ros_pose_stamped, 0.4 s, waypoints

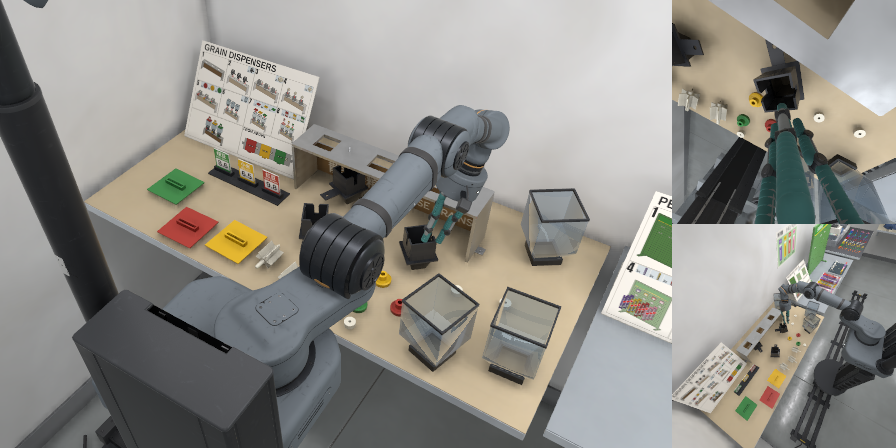R 655 -27 138, -20 21 -96, 92 -30 -26, 28. Base. Camera -346 -377 1164, 62 38 -69, 52 -86 -1
pose: {position: {x: 0.6552, y: -0.0271, z: 0.1380}, orientation: {x: -0.807, y: -0.572, z: 0.021, w: 0.147}}
gripper: {position: 0.0276}
base: {forward: 0.0000, left: 0.0000, turn_left: 0.000}

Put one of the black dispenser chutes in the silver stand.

pose: {position: {x: 0.6501, y: -0.0166, z: 0.0942}, orientation: {x: -0.806, y: -0.575, z: 0.012, w: 0.138}}
base: {forward: 0.0001, left: -0.0001, turn_left: 0.000}
